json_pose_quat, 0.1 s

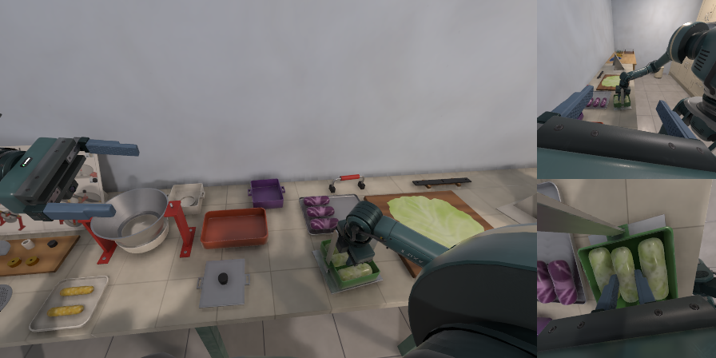R 344 -404 46, 12 -14 -98, -97 19 -15, 28. L 451 60 418, -30 -94 -15, -92 33 -22, 110. Base. Head -25 38. Camera 107 -36 626, 71 -33 -62, -42 -91 0
{"right": {"position": [0.344, -0.404, 0.046], "rotation": [0.001, -0.630, 0.771, -0.095], "gripper": 0.028}, "left": {"position": [0.451, 0.060, 0.418], "rotation": [0.480, 0.375, -0.660, 0.439], "gripper": 0.110}, "base": [0.000, 0.000, 0.000], "head": [-0.438, 0.666]}

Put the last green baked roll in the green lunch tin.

{"right": {"position": [0.341, -0.406, 0.046], "rotation": [0.001, -0.630, 0.771, -0.094], "gripper": 0.027}}
